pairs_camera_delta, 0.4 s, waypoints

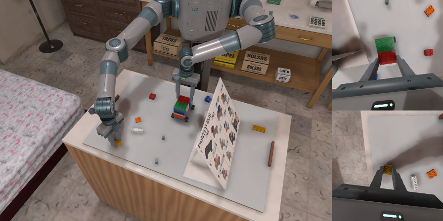R -250 154 1176, 2 66 75, 53 -64 55, 30. L 99 -67 1253, 2 67 75, -91 -29 28, 63. Base. Camera 1876, -2 -66 -75

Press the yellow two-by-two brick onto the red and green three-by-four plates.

R: position x=-2 y=-36 z=-42 rotation rx=+0.1 ry=+0.1 rz=+0.0 grip=-30 | L: position x=+1 y=+8 z=+10 rotation rx=+0.3 ry=+0.1 rz=+0.0 grip=-10 | base forward=+0 left=+0 turn_left=+0.0
